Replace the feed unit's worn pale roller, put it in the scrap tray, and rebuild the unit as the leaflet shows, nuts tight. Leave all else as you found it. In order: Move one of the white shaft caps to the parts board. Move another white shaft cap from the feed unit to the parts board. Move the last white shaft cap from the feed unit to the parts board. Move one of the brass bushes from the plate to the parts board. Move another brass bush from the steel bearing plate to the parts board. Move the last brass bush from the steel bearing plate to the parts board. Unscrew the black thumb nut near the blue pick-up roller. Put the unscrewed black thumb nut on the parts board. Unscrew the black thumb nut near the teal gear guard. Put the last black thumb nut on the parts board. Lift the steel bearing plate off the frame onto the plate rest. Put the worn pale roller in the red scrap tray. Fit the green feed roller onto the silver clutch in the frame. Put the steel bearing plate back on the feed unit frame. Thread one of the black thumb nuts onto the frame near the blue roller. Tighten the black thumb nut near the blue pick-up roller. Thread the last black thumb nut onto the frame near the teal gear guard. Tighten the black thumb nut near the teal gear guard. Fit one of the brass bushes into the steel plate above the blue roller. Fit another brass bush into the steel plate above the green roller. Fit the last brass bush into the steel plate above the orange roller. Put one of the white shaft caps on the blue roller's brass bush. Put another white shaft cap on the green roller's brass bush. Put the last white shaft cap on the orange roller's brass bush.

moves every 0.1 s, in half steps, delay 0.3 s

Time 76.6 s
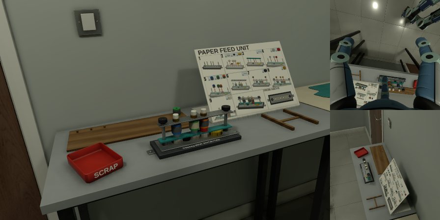C520 R593521333500600501400500498142t500418647i571541647m429541647e540422275

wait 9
R497500500t500501500i499500500m501500500
R483504503500502500500t500512500i490494500m510494500
R465508508500506500500
R441512516500510500500t500510499i491495499m509495499
R421516520500514500500t500507499i491495499m509495499
R410516523500514500500t500506500i490495500m510495500
R406518525500516500500t500506500i490494500m510494500
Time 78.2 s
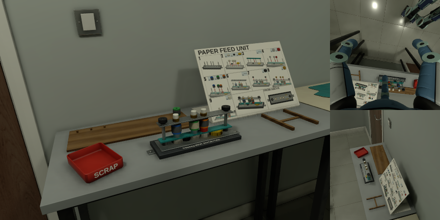C520 R590522334500600500400500500128t500428647i562536647m438536647e539422275

R405518523501516501500t500506500i489494500m511494500
R406520522501516501500t500507500i490494500m510494500
R405520523501516501500t500508500i490494500m510494500
R406518525500516503500t500508500i490494496m510494496
